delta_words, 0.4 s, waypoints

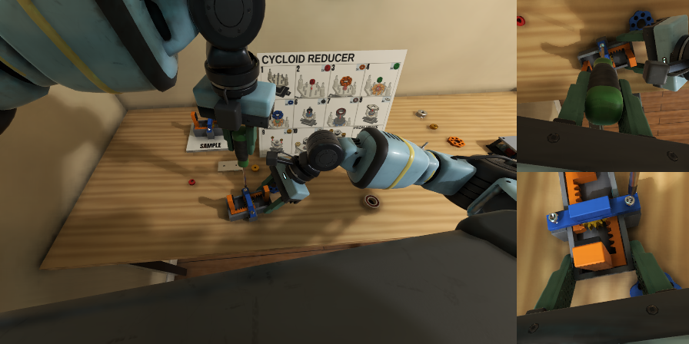R 18 443 213, -59 79 -18, -29 0 96, 56. L -34 251 237, 0 100 -1, 97 0 -25, 29. Base. Camera 466, 0 82 57, 100 0 0

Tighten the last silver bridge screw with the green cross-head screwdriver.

R right 0 tipaway 0 close 10 L right 2 up 6 near 6 ccw 27 close 29 B500500500
